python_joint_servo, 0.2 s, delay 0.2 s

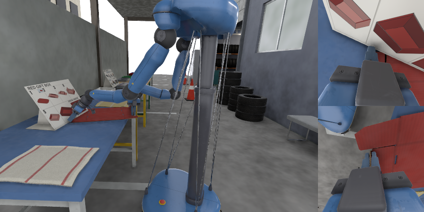R joints -21 2 104 1 -104 -109, 427 -75 815, 4 3 -100, 76 65 5, 7. L joints -4 29 59 -26 -56 43, 728 257 828, 55 33 -77, 51 -86 0, 0. Torso joints 681. Base. Camera -207 1075 1232, 33 -91 -26, -94 -35 3
right.servo_j([-0.374, 0.032, 1.823, 0.018, -1.808, -1.898])
right.gripper.move(0.007)
left.servo_j([-0.062, 0.512, 1.022, -0.455, -0.981, 0.749])
left.gripper.move(0.000)
torso.move(0.681)
base.move(0.000, 0.000, 0.000)

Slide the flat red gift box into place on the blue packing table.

right.servo_j([-0.373, 0.033, 1.813, 0.018, -1.808, -1.910])
right.gripper.move(0.005)
left.servo_j([-0.094, 0.577, 0.913, -0.485, -0.955, 0.807])
